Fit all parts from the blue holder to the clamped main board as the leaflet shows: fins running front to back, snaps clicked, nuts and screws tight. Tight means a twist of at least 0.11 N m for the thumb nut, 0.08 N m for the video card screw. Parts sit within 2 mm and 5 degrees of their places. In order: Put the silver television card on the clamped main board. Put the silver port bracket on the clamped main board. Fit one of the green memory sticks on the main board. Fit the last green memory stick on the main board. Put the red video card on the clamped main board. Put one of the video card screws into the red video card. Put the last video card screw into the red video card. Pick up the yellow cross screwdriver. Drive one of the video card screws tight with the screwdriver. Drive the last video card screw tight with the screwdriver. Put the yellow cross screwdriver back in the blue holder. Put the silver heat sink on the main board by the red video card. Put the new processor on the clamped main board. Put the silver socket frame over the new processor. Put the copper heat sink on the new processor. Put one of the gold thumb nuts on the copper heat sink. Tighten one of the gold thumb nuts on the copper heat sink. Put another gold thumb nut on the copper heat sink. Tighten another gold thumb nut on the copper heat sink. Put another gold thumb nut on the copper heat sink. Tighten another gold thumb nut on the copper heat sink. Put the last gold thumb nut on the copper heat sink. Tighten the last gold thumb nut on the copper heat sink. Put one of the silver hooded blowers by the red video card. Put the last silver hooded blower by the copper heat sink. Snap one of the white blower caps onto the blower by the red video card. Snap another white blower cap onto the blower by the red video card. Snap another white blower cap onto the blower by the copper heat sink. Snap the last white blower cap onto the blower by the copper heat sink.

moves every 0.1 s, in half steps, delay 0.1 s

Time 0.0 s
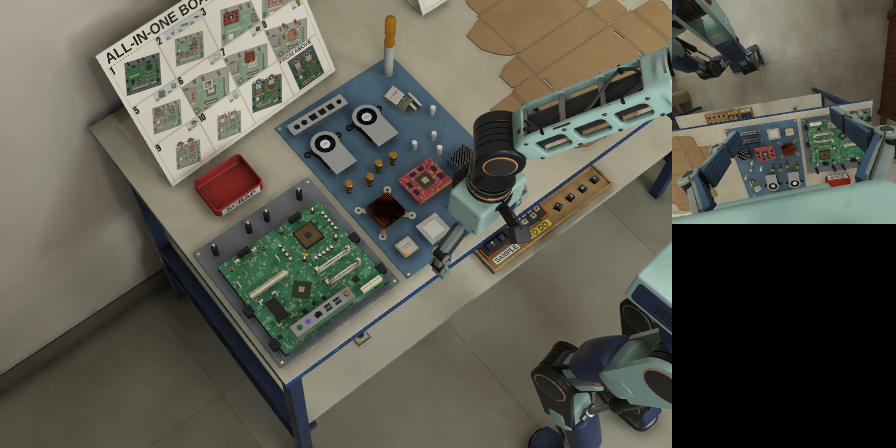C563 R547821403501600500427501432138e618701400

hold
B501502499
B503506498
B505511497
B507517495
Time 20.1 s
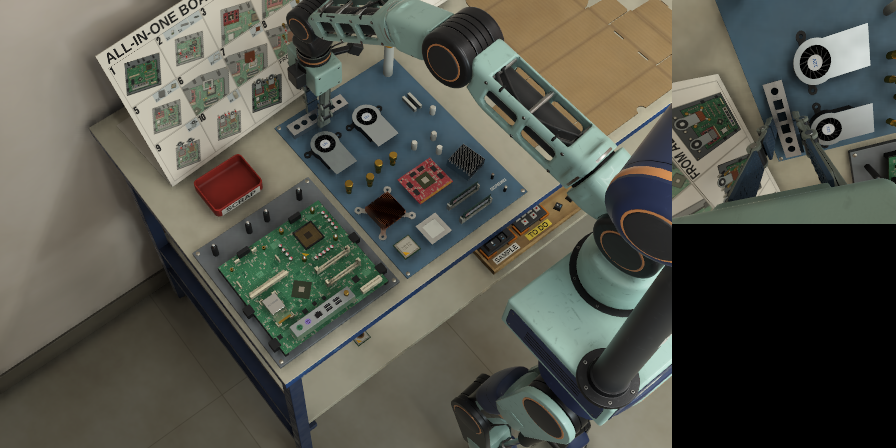C563 R484879506501600500558499419027e540767455

R500460500
R501438494e501454484
R501430482e503440478
R501442452
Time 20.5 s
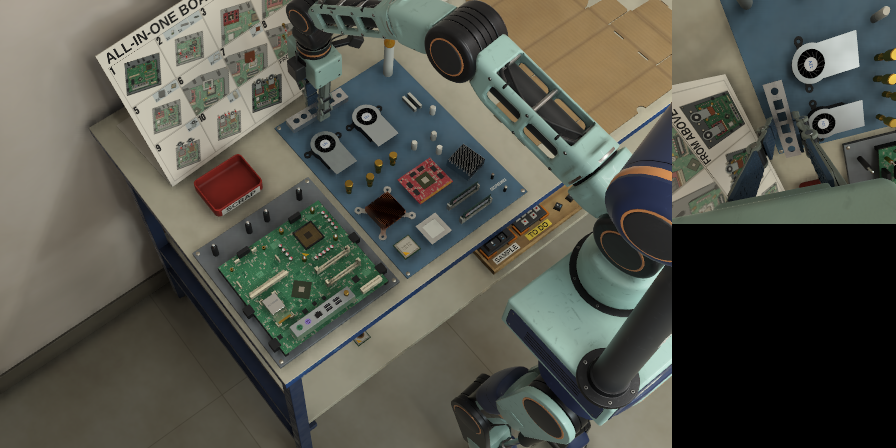C563 R484872506501600500558500419027e540761453

R502466420
R503484402
R503494396
R505500395499498498500
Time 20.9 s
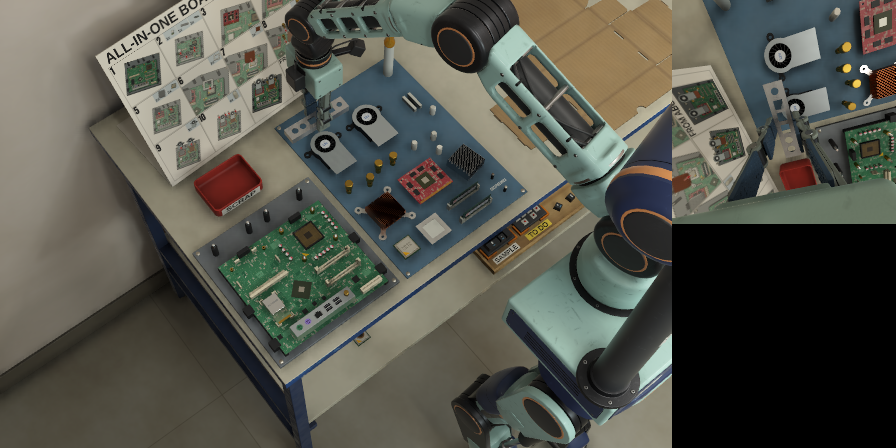C563 R484863490500600501558500419027e541745444

R504500394
R503498392
R503500392
R502500395
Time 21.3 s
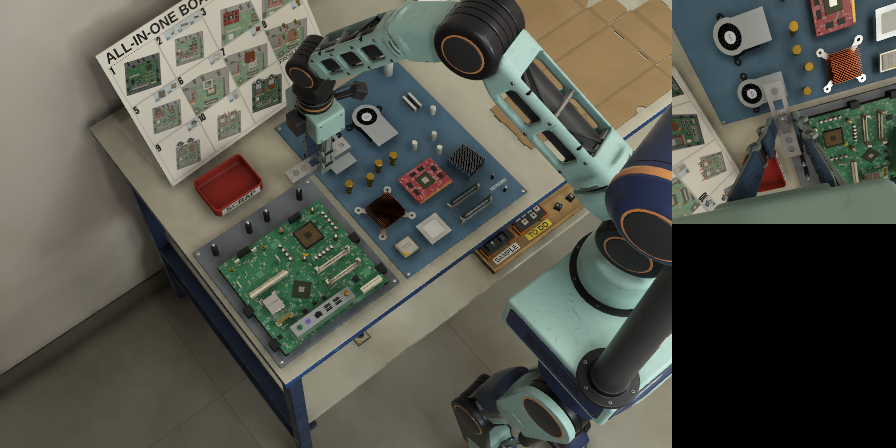C563 R485863466501600501559500419027e540734433

R503500392
R503498392499498498500
R504500391
R504500394
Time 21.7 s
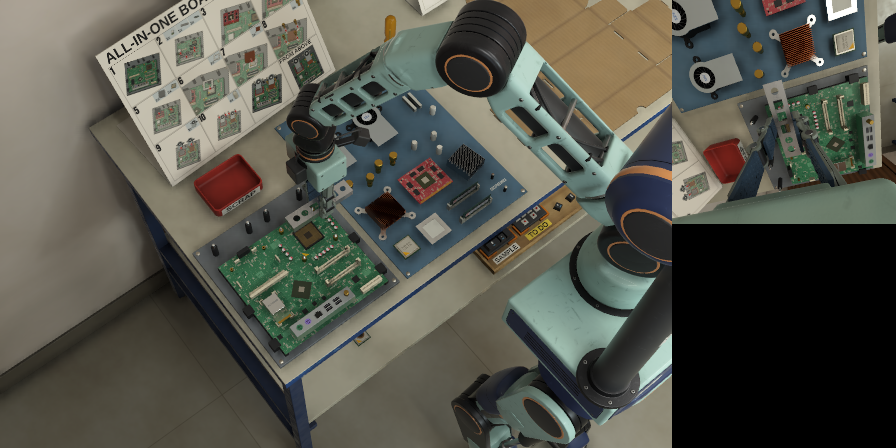C563 R486863443501600501559500420027e539728421

R504500394
R504498391
R504500394499498498500
R503500399
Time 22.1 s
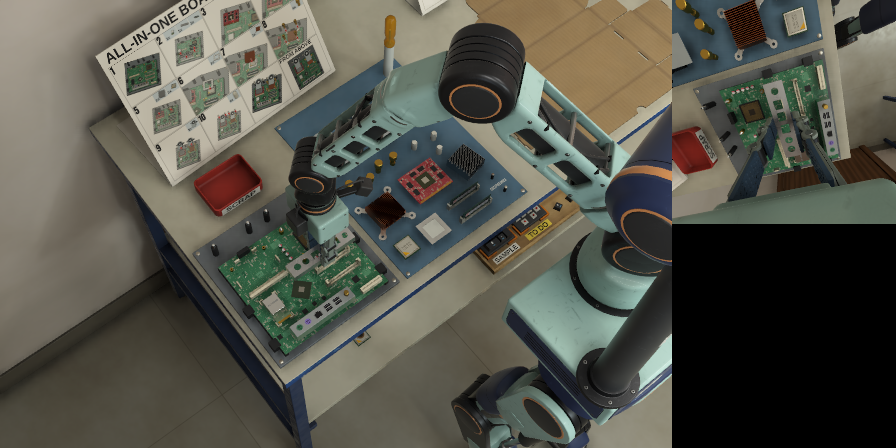C563 R486863419501600501560500420027e538724409

R503504409
R503514435
R502522463
R502522486
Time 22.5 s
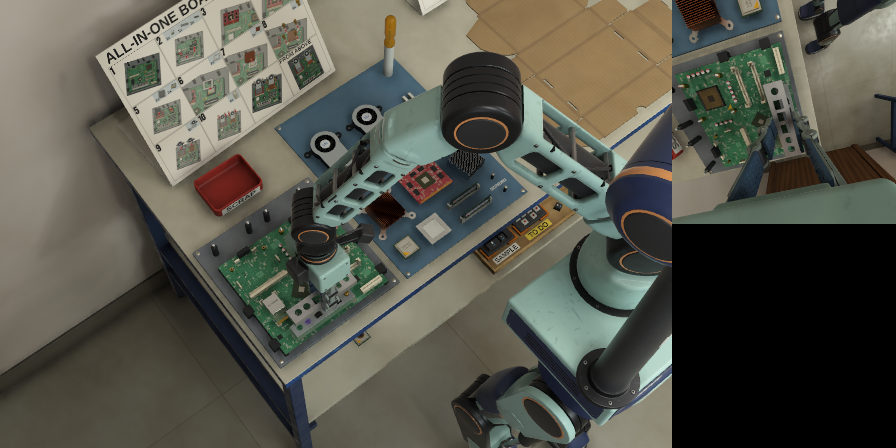C563 R487864400502600501560500420027e536723398

R499514496
R499506498
R500504500
hold
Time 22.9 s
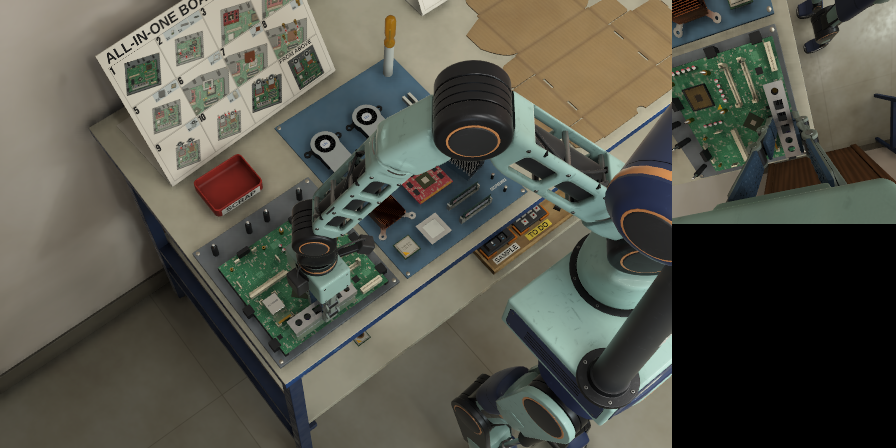C563 R487868398502600500560499420027e534725398

hold
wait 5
R500502500
R500504500500498503500
R500508500
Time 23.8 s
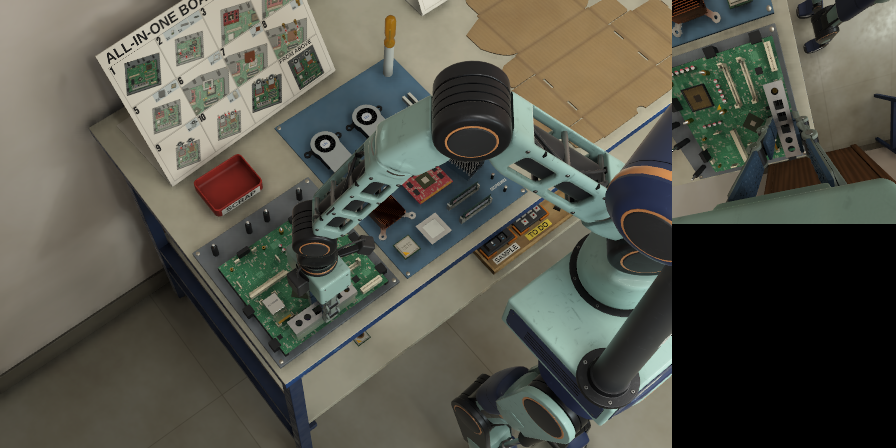C563 R487868398501600500561499420027e534725398

R500508500
R500510500
R500510500
R500510500
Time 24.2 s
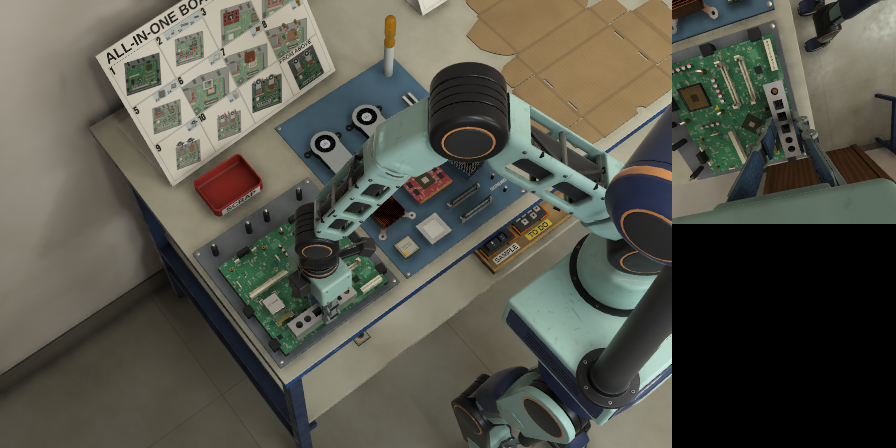C563 R487871398501600500561500421027e533726398

R500510500
R500512500
R500512500
R500510500
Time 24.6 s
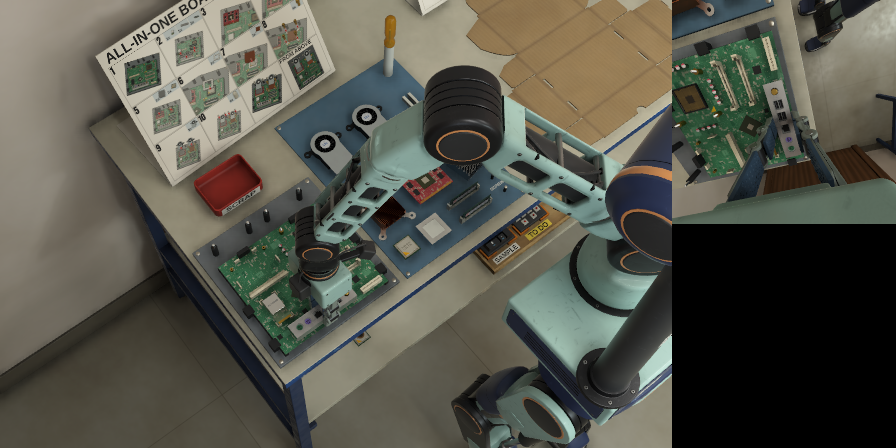C563 R487873398501600500561500421027e532728398

R500514500
R500520500
R501524502
R501524502
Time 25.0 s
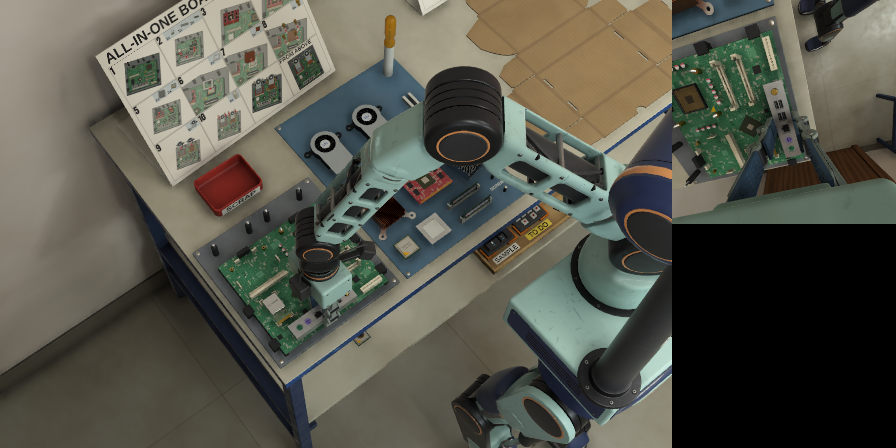C563 R487873398500600500561500421027e531729398

R501524502
hold
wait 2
R501510502
R501500502499500498510
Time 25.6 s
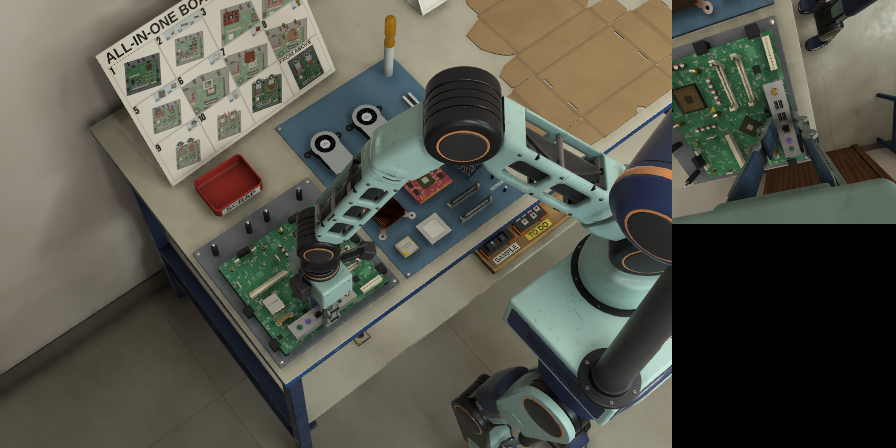C563 R487873398500600500561500421027e531729398

R501498502499500498508
hold
hold
R499496498
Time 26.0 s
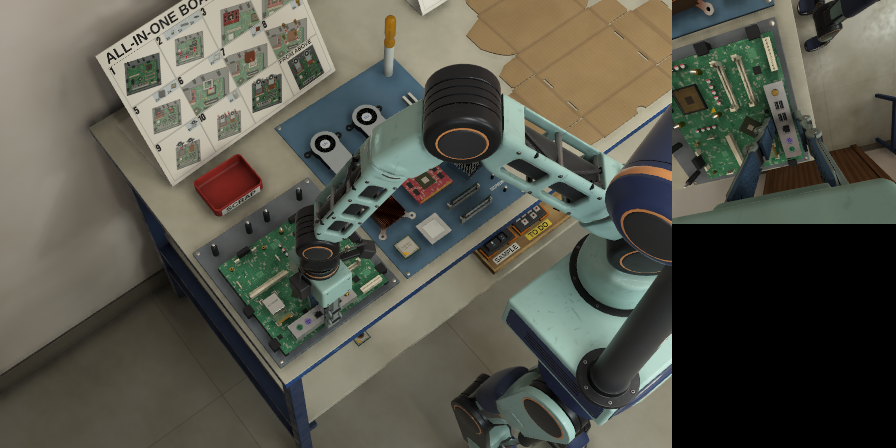C563 R487873398501600499561499421036e532728399

R500482500
R502468503500504500500e520478490
R515462513500522500500e527470489
R531464527500542500481e530466497
